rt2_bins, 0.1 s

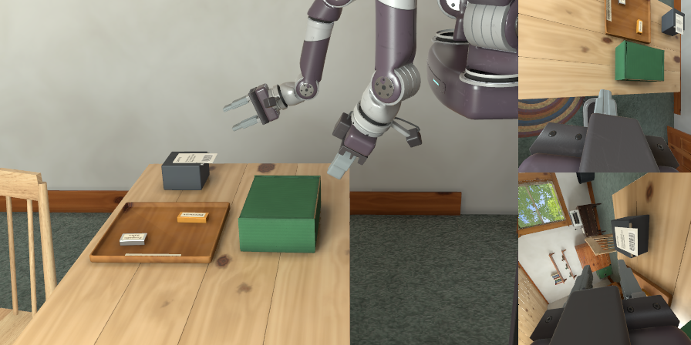R 638 -301 980, 92 -2 -38, -38 1 -92, 48. L 360 287 1051, 43 -36 -83, -20 -93 30, 0. Base. Camera 373 1487 1520, 10 -93 -36, -99 -9 -5

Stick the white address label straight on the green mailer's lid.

0 128 128 120 128 128 128 124 128 128 120 128 128 128 254 128 128 128
